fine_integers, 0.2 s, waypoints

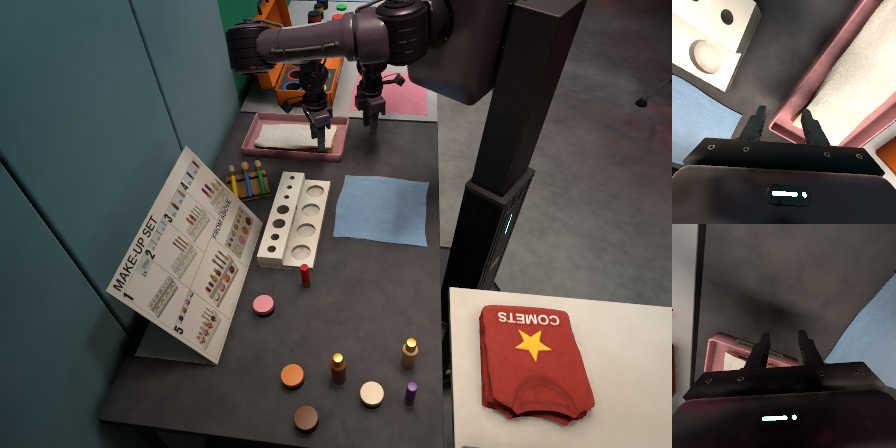R 324 -4 90, 0 0 -100, -89 46 0, 40. L 401 148 90, 1 0 -100, 89 -45 0, 50. Base. Camera -415 932 963, 47 -48 -74, -74 -67 -3
32426,-378,9030,-16284,26827,23,4022,40134,14756,9016,-26773,-16434,-111,5042,0,0,0

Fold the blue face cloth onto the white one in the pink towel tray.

30524,-2787,8692,-18121,25633,29,4823,36048,13217,8578,-25569,-18236,-87,5292,1,0,-1
